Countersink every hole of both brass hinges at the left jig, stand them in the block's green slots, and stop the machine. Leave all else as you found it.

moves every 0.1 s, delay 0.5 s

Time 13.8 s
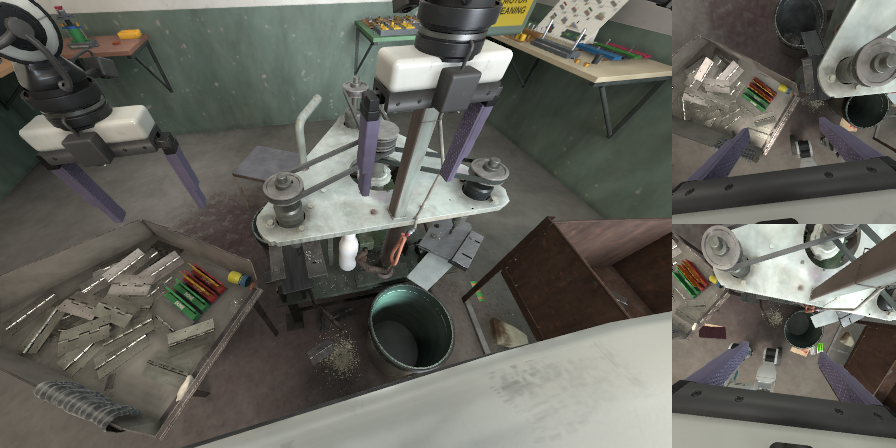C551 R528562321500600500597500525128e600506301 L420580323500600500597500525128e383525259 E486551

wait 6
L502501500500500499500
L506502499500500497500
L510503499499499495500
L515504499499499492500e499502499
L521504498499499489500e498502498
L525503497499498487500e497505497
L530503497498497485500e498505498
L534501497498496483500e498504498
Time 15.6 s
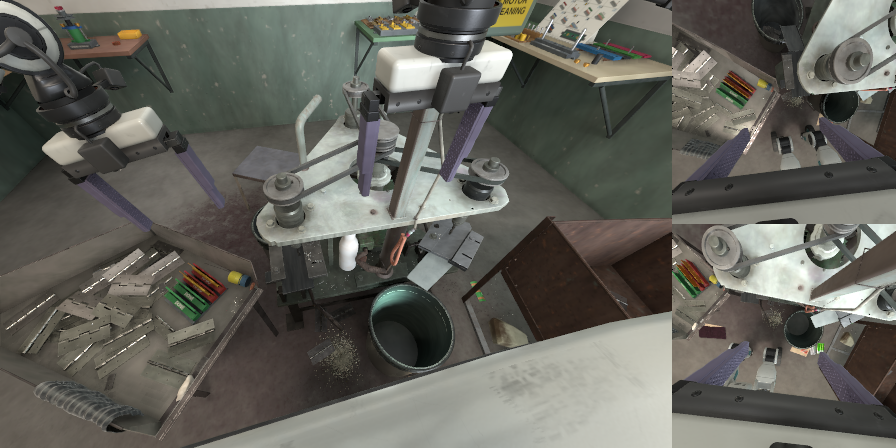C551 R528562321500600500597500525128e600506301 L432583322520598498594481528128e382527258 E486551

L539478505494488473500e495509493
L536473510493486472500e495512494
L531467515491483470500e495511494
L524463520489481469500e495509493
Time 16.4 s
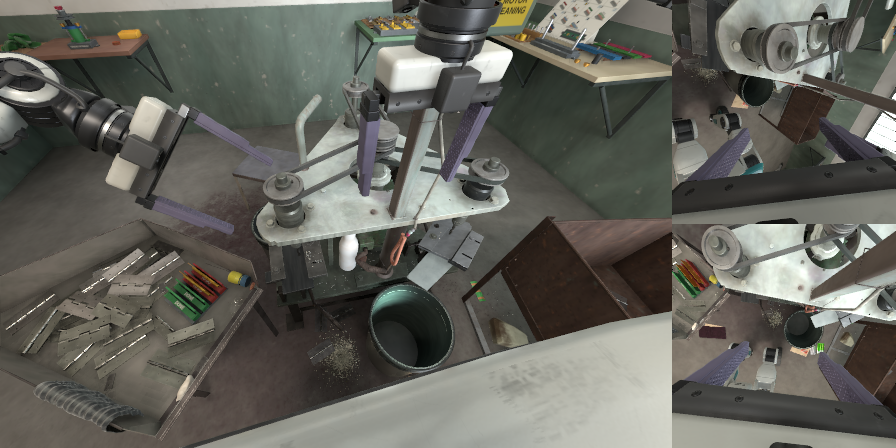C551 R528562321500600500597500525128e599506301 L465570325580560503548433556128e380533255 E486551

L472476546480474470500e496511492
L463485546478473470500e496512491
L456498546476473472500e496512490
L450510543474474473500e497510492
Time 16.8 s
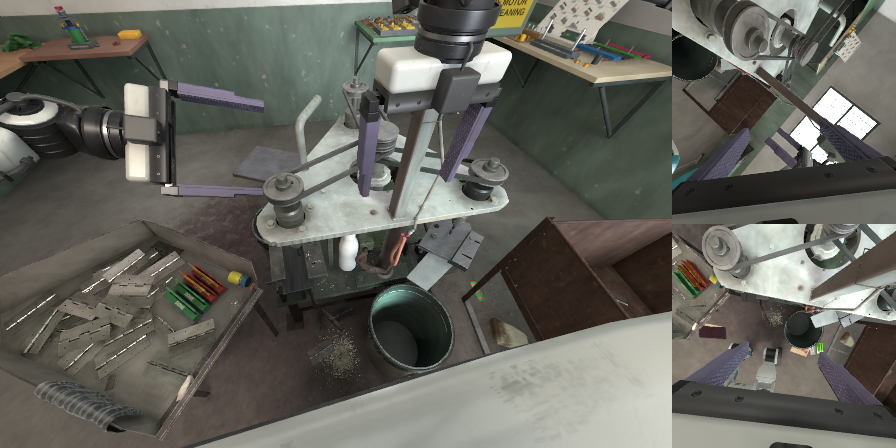C551 R528562321500600500597500525128e600506301 L470554337595521525494437577128e378538252 E486551

L447524538472475473500e497510491
L448537531471476474500e498510493
L453545523470477476500e499509495
L460549516469479478500
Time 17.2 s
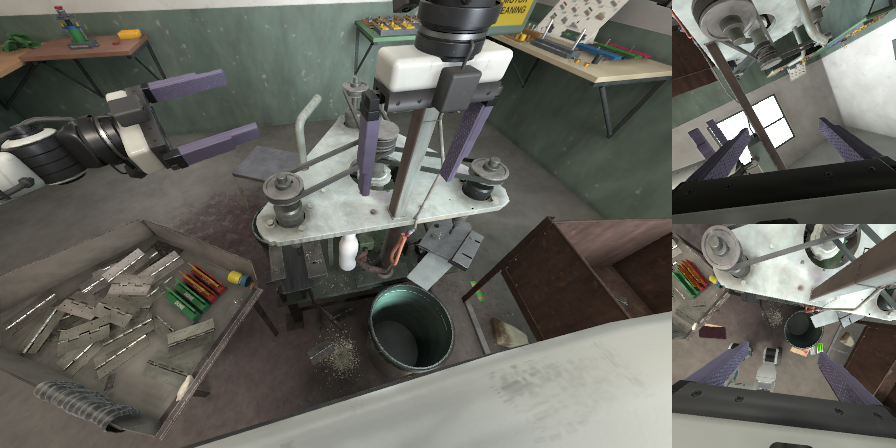C551 R528562321500600500597500525128e600506301 L456545357581495558442478578128e376542248 E486551

L467550511469481480500
L472549507468483482500e503505504
L478545501468485484500e504503507
L486541493468487485500e504501507
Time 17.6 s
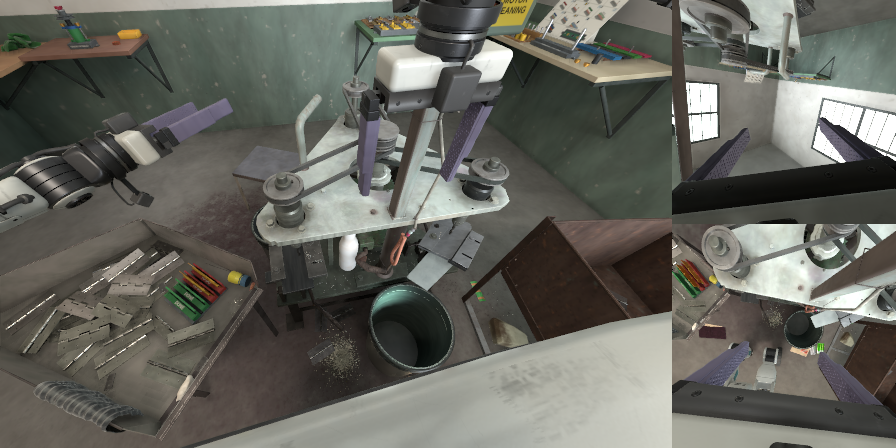C551 R528562321500600500597500525128e600506301 L434557373552499585420535549128e375546245 E486551

L492536486469490486500e504499508
L501531478470493487500e504499508
L507525472471496488500
L509520468472499489500
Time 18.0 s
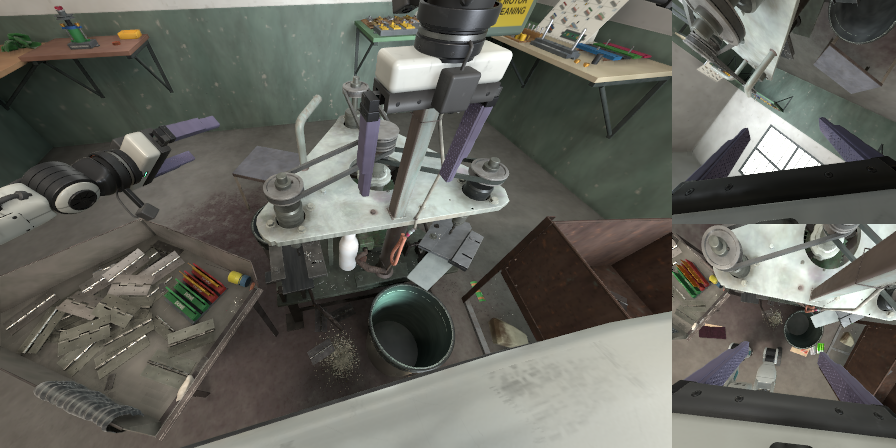C551 R528562321500600500597500525128e600506301 L420579377531530590429570501128e375549245 E486551

L507515465474501492500
L501512464476502495500
L493509464478502499500
L485507464480502502500
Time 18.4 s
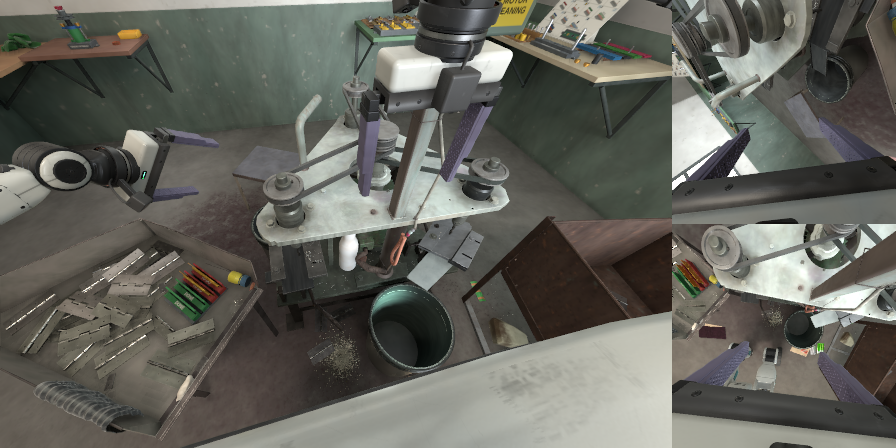C551 R528562321500600500597500525128e600506301 L418594369530562573447574458128e377549248 E486551

L480505464481502504500
L476502466483501504500
L476499469484501504500e499487500
L477498471486501505500e499486501
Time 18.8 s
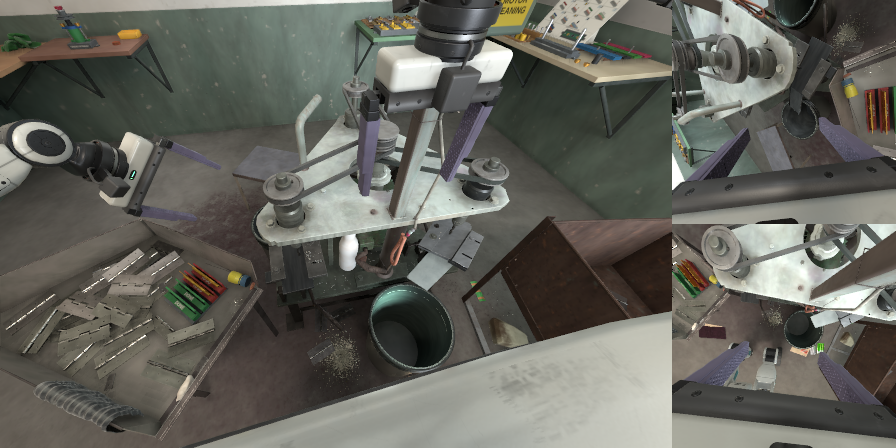C551 R528562321500600500597500525128e599506301 L420600354538581545454559433128e378547250 E486551

L480496474488501504500e499489500
L483496476489501503500
L486495480490501503500
L489495483492500502500
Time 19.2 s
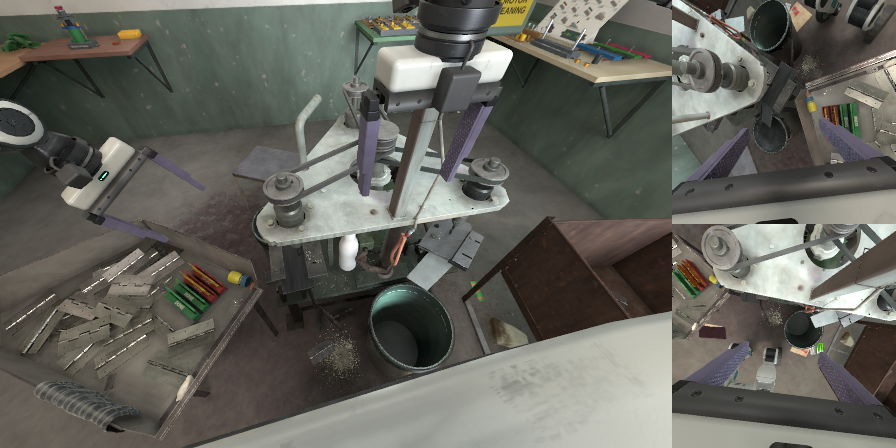C551 R528562321500600500597500525128e599506301 L411601339535591521451537421128e377543251 E486551

L491495488494500501500
L494497491496500501500
L497499495
hold
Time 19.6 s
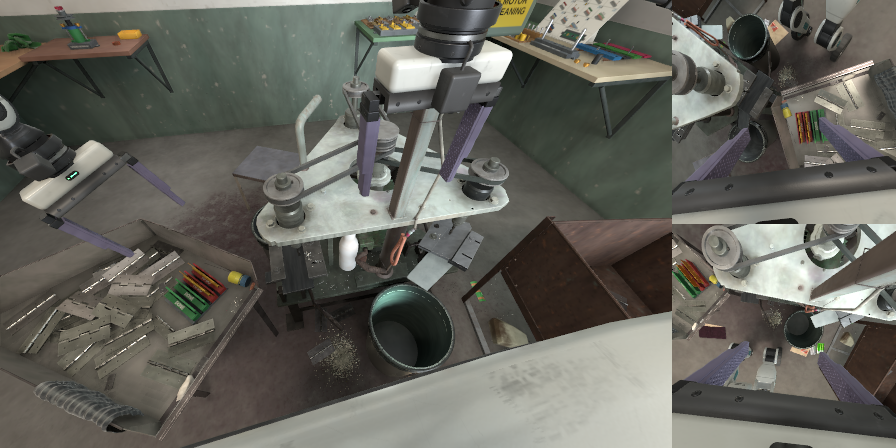C551 R528562321500600500597500525128e600506301 L403600328530595504448520417128e377538250 E486551

hold
hold
R500501500
R500504500e500505500 L500504500e501501501
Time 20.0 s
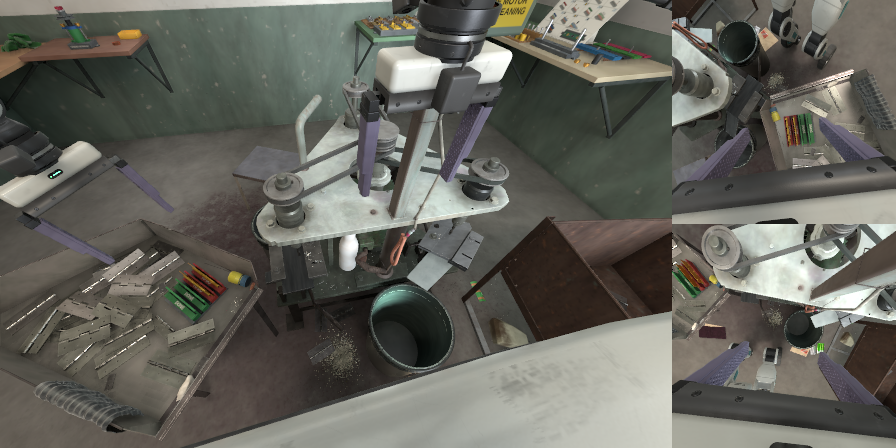C551 R528562321500600500597500525128e600506301 L400598323528596496448512416128e377537250 E486551

R500509500e500510500 L500509500e500507501
R500514500e500515500 L500514500e500514501
R500518500e500518500 L500518500e500518501
R500523500e500521500 L500523500e500521501
R500527500e501524501 L500527500e500523501
R500524500e501522501 L500524500e500522501
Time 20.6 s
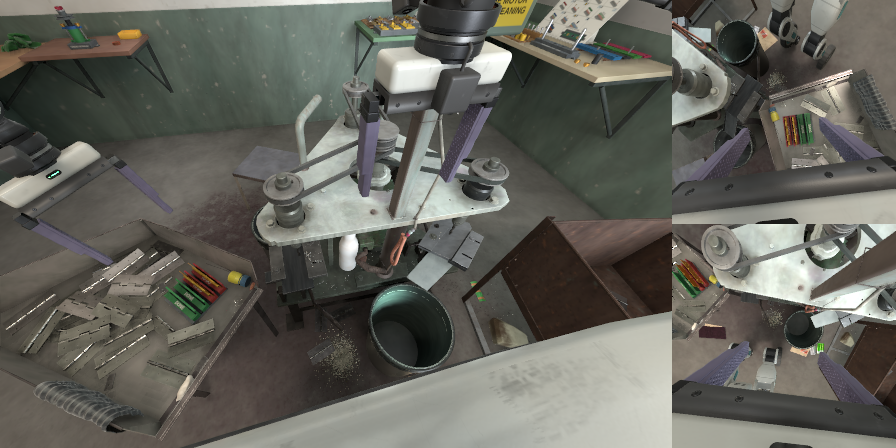C551 R528562321500600500597500525128e600506301 L399598323528596496448512416128e377536250 E486551

R500518500e500518500 L500519500500500500500e500519501
R500518500e500518500 L500518500e500518501
R500518500e500519500 L500518500e500518501
R500518500e500519500 L500518500e500518500
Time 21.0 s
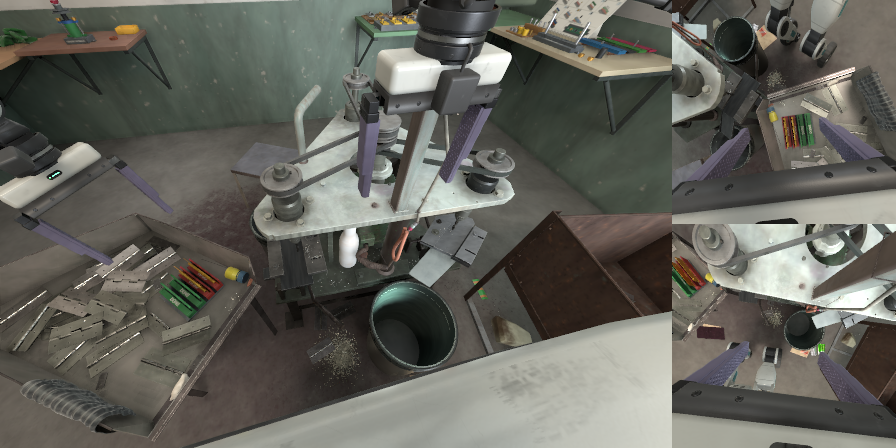C551 R528562321500600500597500525128e600506301 L399598323528596496448512416128e377536250 E486551

R500517500e500518500 L500518500e500518500
R500518500e500517500 L500518500e500518500
R500517500e500517500 L500516500e500517500
R500517500e500517500 L500517500e500517500
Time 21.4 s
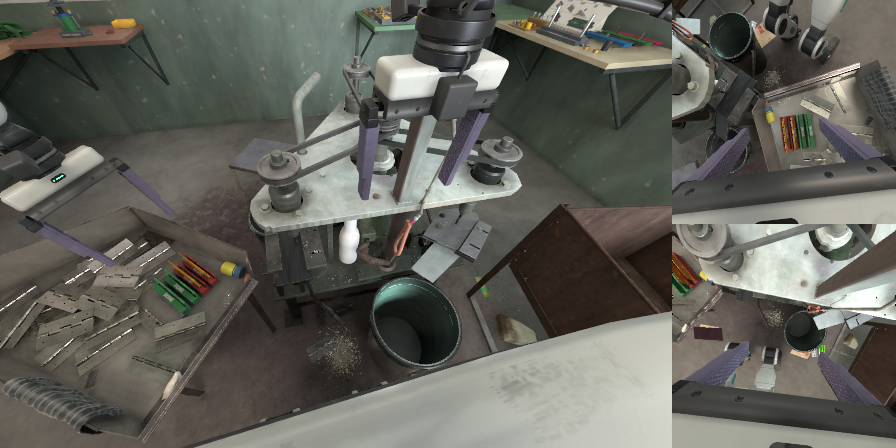C551 R528564321500600500597500525128e600507302 L399600323528596496448512416128e377537250 E486551

R500517500e500517500 L500517500e500517500
R500517500e500517500 L500517500e500517501
R500517500e500517500 L500517500e500517501
R500517500e500517500 L500517500e500517500
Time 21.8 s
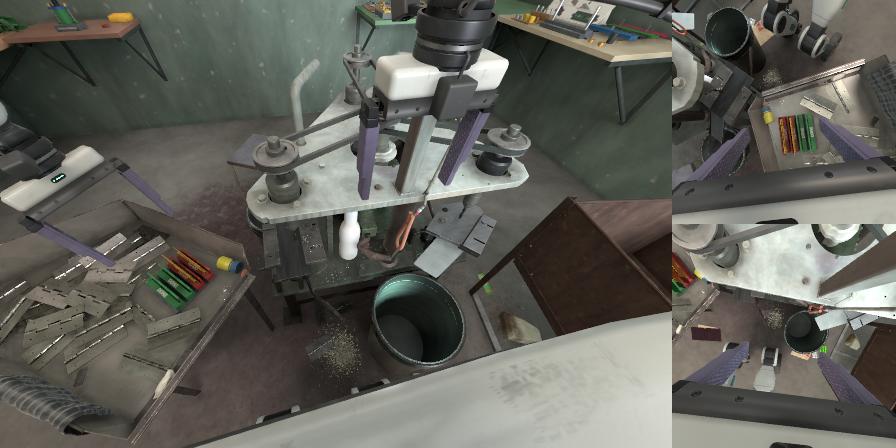C551 R528564321500600500597500525128e600507302 L399600323528596496448512416128e377537250 E486551

R500517500e500517500 L500517500e500517500
R500517500e500517500 L500517500e500517500
R500516500e500517500 L500516500e500517500
R500517500e500517500 L500517500e500517500
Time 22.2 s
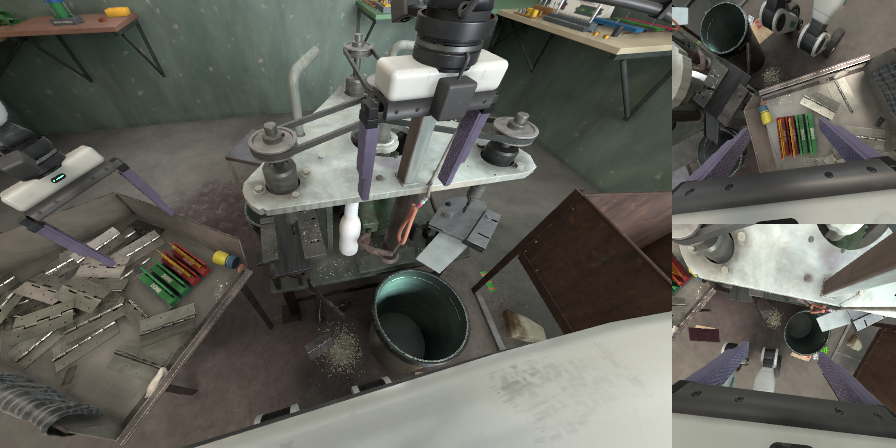C551 R528564321500600500597500525128e600507302 L399600323528596496448512416128e377537250 E486551

R500517500e500517500 L500517500e500517500
R500516500e500517500 L500517500e500517500
R500517500e500517500 L500517500e500517500
R500517500e500517500 L500517500e500517500
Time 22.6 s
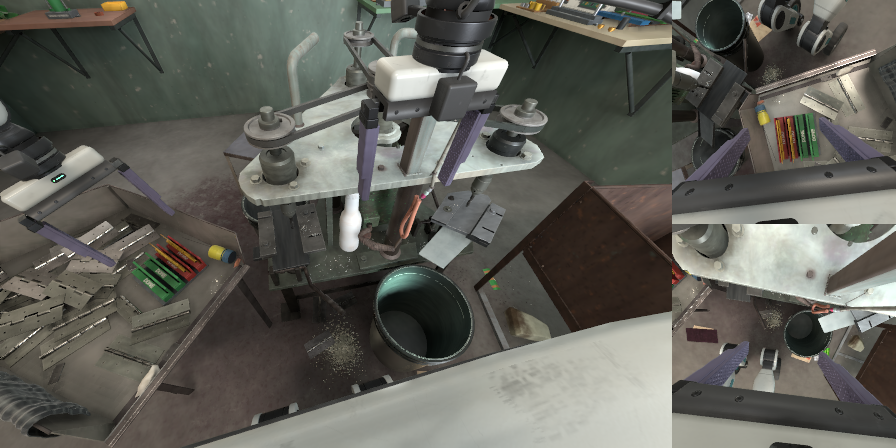C551 R528564321500600500597500525128e600507302 L399600323528596496448512416128e377537250 E486551

R500517500e500517499 L500516500e500517500
R500514500e499517499 L500514500e500517501
R500509500e499512499 L500509500e500513500
Re499505500 L500503500
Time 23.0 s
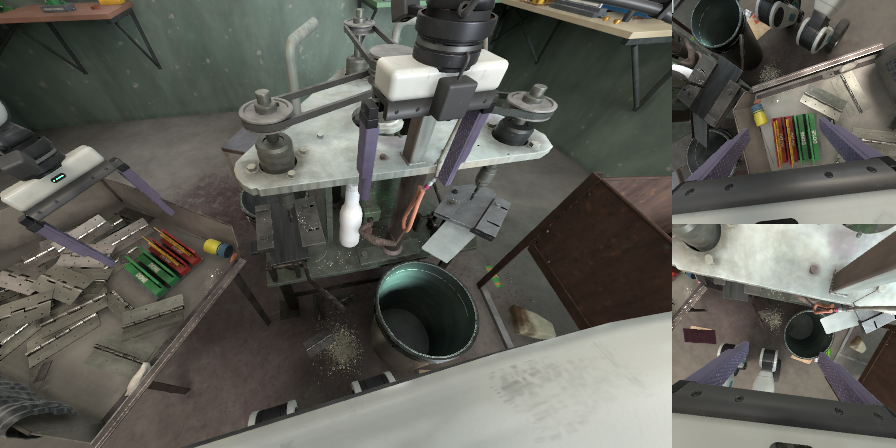C551 R528564321500600500597500525128e600507302 L399600323528596496448512416128e377537250 E486551

hold
hold
hold
hold
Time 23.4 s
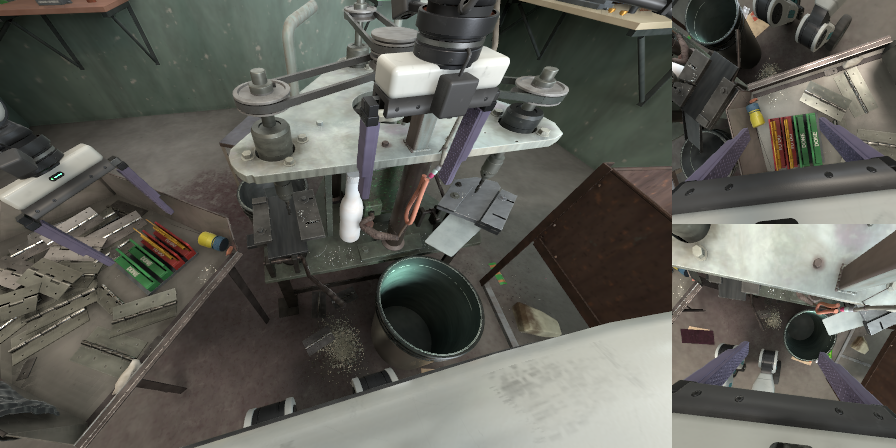C551 R528563321500600500597500525128e600506301 L399599322528596496448512416128e377536250 E486551

E500499
E498486
E493460
E488427
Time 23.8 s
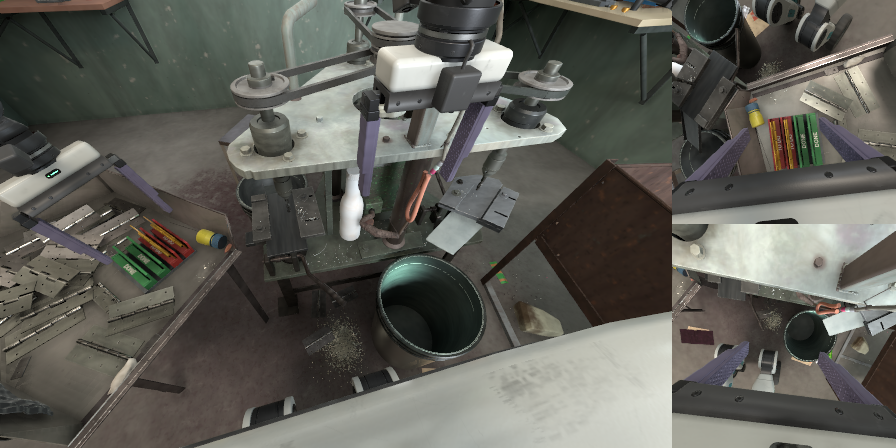C551 R528562321500600500597500525128e600506301 L399598323528596496448512416128e377536250 E486551

E482395
E478370
E476357
E476355
E478366
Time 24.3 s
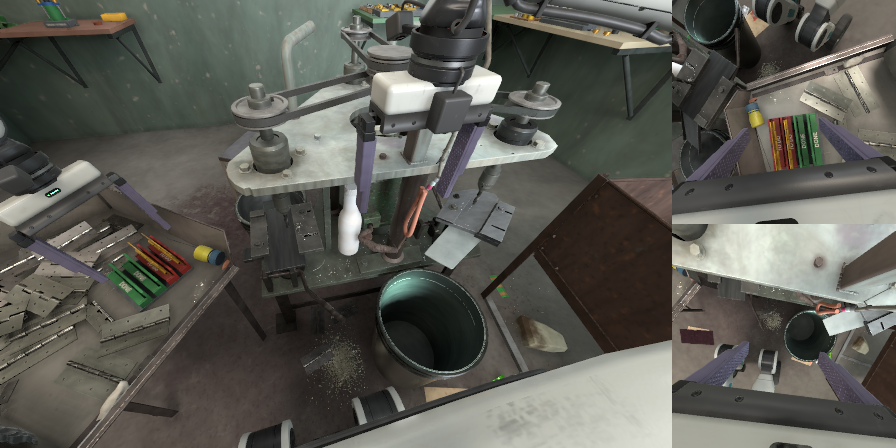C545 R526564320500600500597500526128e598508302 L398600320528596496449512415128e376538247 E485545

E481389
E487422
hold
hold
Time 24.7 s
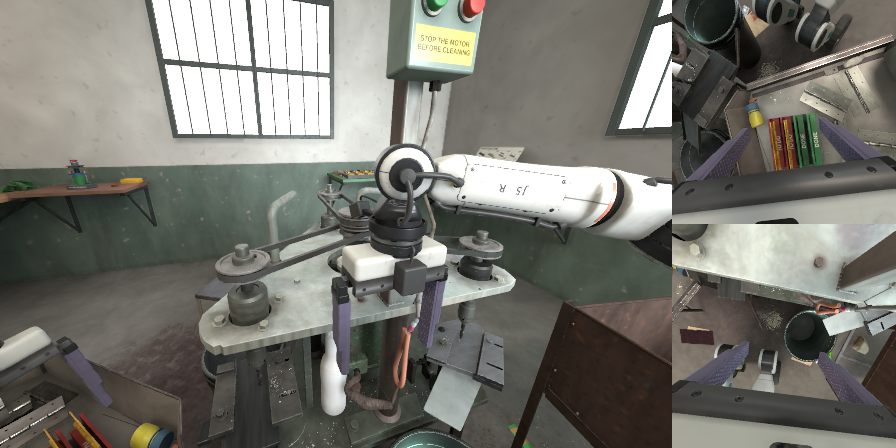C514 R518576319500600500594500535128e591521307 L390612306528596499457512410128e375550232 E480514

hold
hold
hold
hold
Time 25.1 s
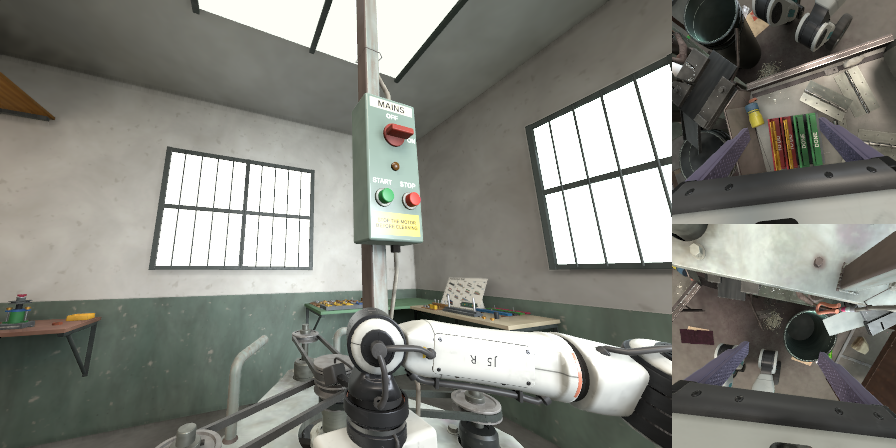C487 R511587322500600500591500542128e585531316 L384623300528596501464512407128e375561225 E475487

hold
R501492502503500502460 L500507501499500500460
R501483503507499504460 L499515502499501500460
R503470505512499507460 L499518503499501501460
R504458507516499509500 L499516502500500501460
R505447509520499511460e524488481 L500509501500500500460
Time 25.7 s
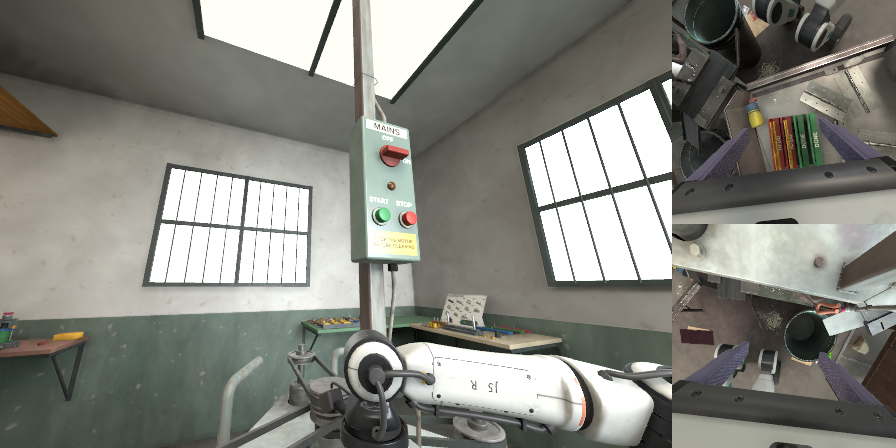C485 R510588323500600500591500542128e584532317 L384624300528596501465512407128e375562225 E475485

R505440510524498513460e525489478 L500504500500500500460
R506436510525498514460e525493479 L501500501500500500461
R506434510524498514460e522496481
R506434509524498514460e520498483 L500500500
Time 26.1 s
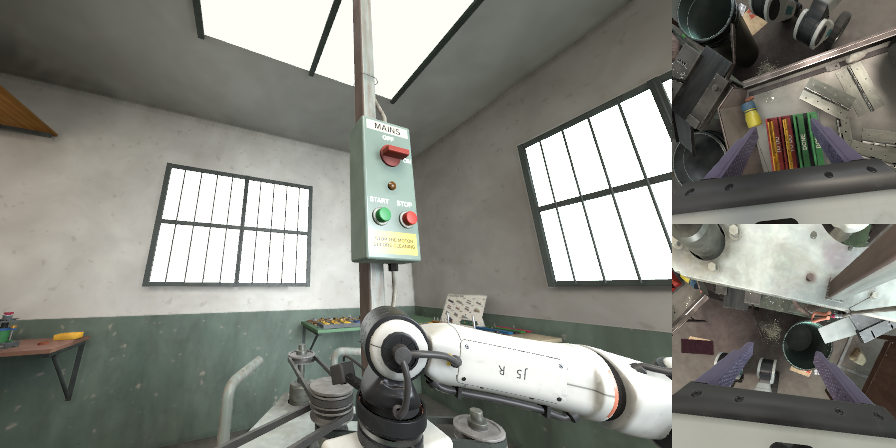C485 R511578325492599513590502544101e588530315 L384630301528596500464510407088e376564227 E475485

R507433509525498514460e518501485
R507432508525498514460e516503487
R507432508525498514460e513504488
R507432507525498514500e512506490
